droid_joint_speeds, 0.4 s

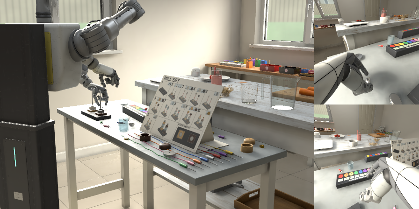R joints 110 25 -106 123 -104 96 25, 465 -76 194, 47 12 -88, 24 -97 0, 32, tips 13 18 134, 16 84 135, 7 47 80, -11 43 71. L joints 54 40 -57 72 103 -50 -11, 702 130 26, -34 -36 -87, -73 68 0, 15, tips 15 -29 135, 16 -73 136, 7 -47 80, -11 -43 71. Torso joints 724. Base. Camera -1281 -1116 529, 89 39 -22, 40 -92 0

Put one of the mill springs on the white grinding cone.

[0.00, 0.00, 0.00, 0.00, 0.00, 0.00, 0.00, 0.69, 0.000, 0.000, 0.000, 0.000, 0.000, 0.000, 0.000, 0.000, 0.000, 0.000, 0.000, 0.000, -0.01, -0.02, 0.01, -0.04, 0.01, 0.00, -0.03, 0.86, 0.000, -0.004, 0.000, 0.000, 0.003, 0.000, 0.000, 0.000, 0.000, 0.000, 0.000, 0.000, 0.000, 0.000, 0.000, 0.000]
